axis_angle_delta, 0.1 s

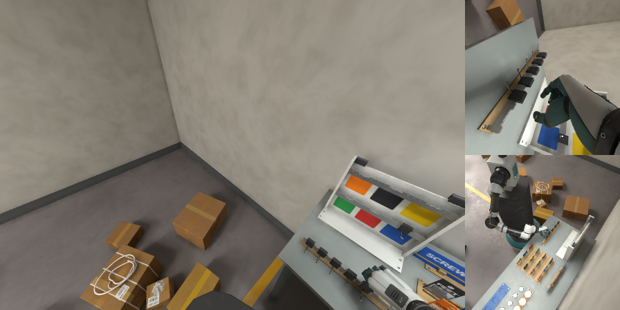R 434 -332 91, 63 -26 -73, 38 93 0, 20, tips 15 22 124, 15 72 126, 6 43 74, -10 40 66, -22 39 59. Base. Camera 69 32 751, 72 35 -60, 43 -90 0

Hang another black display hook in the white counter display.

position: -2.6 1.3 -1.3; rotation: 0.51 0.58 0.64 0.2; gripper: 2.0; thumb: 0.0 0.0 0.0; index: 0.0 0.0 0.0; middle: 0.0 0.0 0.0; ring: 0.0 0.0 -0.1; little: 0.0 0.0 0.0
base: 0.0 0.0 0.0
